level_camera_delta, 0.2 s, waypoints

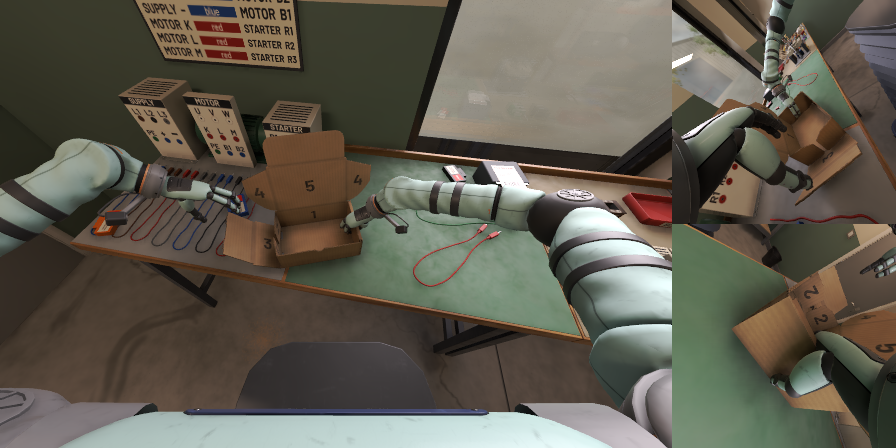R 52 563 392, -5 97 24, -98 0 -19, 3, tips 12 32 103, 17 48 104, 3 48 103. L -264 393 319, 20 98 8, -96 21 -21, 68, tips 13 1 104, 18 -80 106, 3 -80 105. Base. Head 0 50. Camera 1432, 0 80 59, 100 0 0

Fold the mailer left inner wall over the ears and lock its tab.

R499506501500500500497t505530482i499482491m501491496 L487502498501500500511t500505500i500495500m500495500 B500500500
